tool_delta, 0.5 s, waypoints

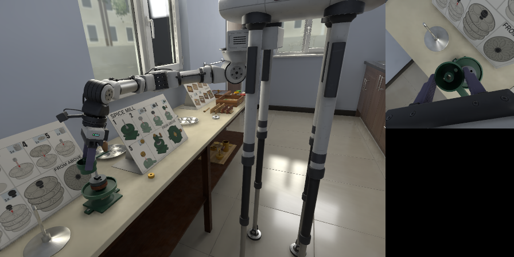R -350 321 590, -29 94 -19, -54 1 84, 57. Base. Camera 515, -2 36 93, 100 6 0

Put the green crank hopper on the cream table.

R503422595495500510490 B500500500
